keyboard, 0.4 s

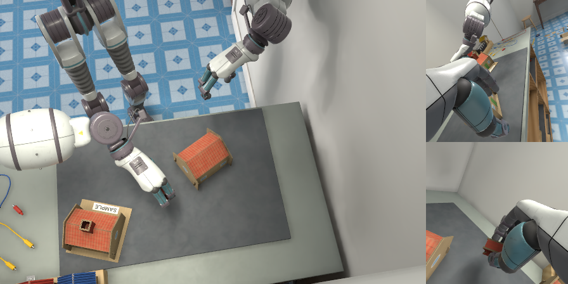R -102 1149 293, 26 94 -21, 56 -33 -76, 23, tips 22 34 153, 30 78 154, 5 77 155. L 49 1110 618, -16 98 -11, 77 20 61, 69, tips 21 -13 153, 29 -103 154, 6 -103 154. Base. Camera 2147, 3 93 36, 100 -3 0

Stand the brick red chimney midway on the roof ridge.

R> d20 r26 w28 k17 q16 j7 x15
